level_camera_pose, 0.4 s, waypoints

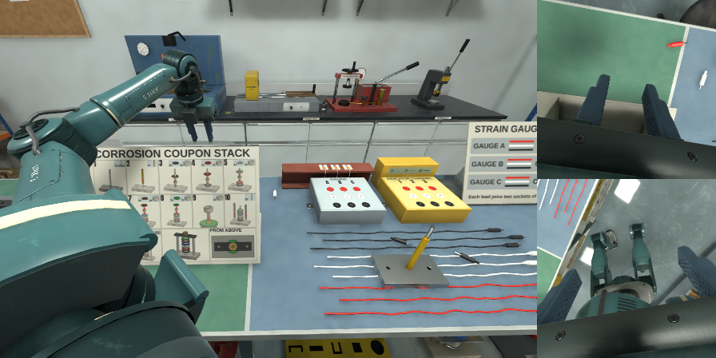R 292 53 55, 0 100 0, 72 0 -69, 110. L -203 267 626, 1 96 27, 100 1 -5, 38. Base. Head 44 34. Camera 502, 0 56 83, 100 0 0
R573513264500600500572500431110 L449567406501596527600501495038 B500500500 E500500

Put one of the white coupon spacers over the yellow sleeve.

L424569408494596529598501518038
